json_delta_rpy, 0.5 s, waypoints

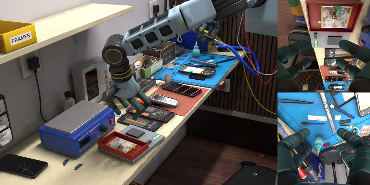R 473 -156 144, 17 -5 -99, 26 96 0, 49, tips 19 -33 131, 19 32 131, -19 32 131, -19 -32 131. L 191 618 132, 4 -20 -98, 99 15 1, 46, tips 19 32 115, 19 -31 115, -19 -30 115, -19 31 115. Base. Camera -528 1255 645, 66 -62 -42, -70 -71 -5

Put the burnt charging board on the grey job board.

{"right": {"position": {"x": -10.9, "y": -2.6, "z": 14.2}, "rotation": {"roll": 0.0, "pitch": 0.1, "yaw": 0.0}, "grip": 0.78, "thumb": {"thumb_x": 0.0, "thumb_y": -18.4, "thumb_z": -0.2}, "index": {"index_x": 0.0, "index_y": 19.5, "index_z": -0.2}, "middle": {"middle_x": 0.0, "middle_y": 19.3, "middle_z": -0.2}, "ring": {"ring_x": 0.0, "ring_y": -19.5, "ring_z": -0.2}}, "left": {"position": {"x": -8.5, "y": -2.9, "z": 10.2}, "rotation": {"roll": -0.1, "pitch": 0.1, "yaw": 0.0}, "grip": 0.77, "thumb": {"thumb_x": 0.0, "thumb_y": 19.7, "thumb_z": 15.7}, "index": {"index_x": 0.0, "index_y": -20.6, "index_z": 16.3}, "middle": {"middle_x": 0.0, "middle_y": -21.3, "middle_z": 16.6}, "ring": {"ring_x": 0.0, "ring_y": 21.3, "ring_z": 16.6}}, "base": {"forward": -0.1, "left": -0.1, "turn_left": 0.0}}
